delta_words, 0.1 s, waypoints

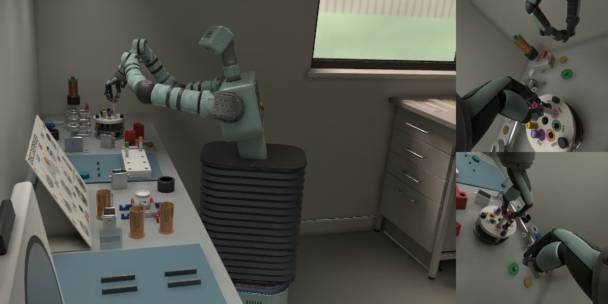R -468 509 2378, 0 100 0, -82 0 -58, 0, tips 13 35 104, 18 45 105, 4 44 103. L -482 545 2242, 3 100 -1, 94 -3 -35, 8, tips 13 -28 105, 21 -48 106, 6 -49 105. Base. Camera 713, 2 32 95, 100 -6 0

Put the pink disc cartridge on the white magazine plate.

R right 0 cw 1t500500500i500499500m500501502 L left 1 down 1 tipaway 1 open 3t500502500i500499500m500498500 B500499500
